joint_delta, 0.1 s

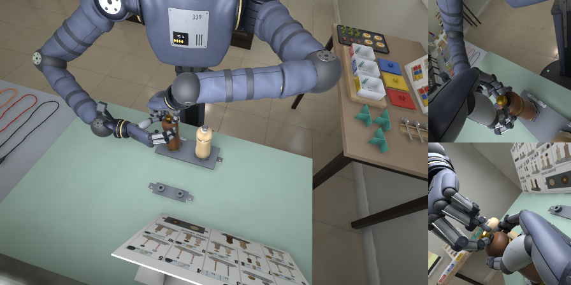R joints 17 55 -52 111 154 -38 -21, 348 -56 150, -50 86 0, 86 50 1, 47, tips 16 13 124, 24 75 125, 7 75 125, -10 43 56, -22 41 51. L joints 94 20 -98 107 121 -58 -54, 346 -54 186, 0 1 -100, 65 76 1, 24, tips 15 -27 124, 24 -66 125, 6 -66 125, -10 -41 66, -22 -40 59. Torso joints 763. Base. Camera 788 42 711, -55 8 -83, 1 100 9

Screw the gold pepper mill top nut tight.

R497498500494500496496485t502533492i498482496m499483494r500500500l501499501 L571535418591402673762501t500500500i500501500m500501500r500500500l500500500 T504 B500500500
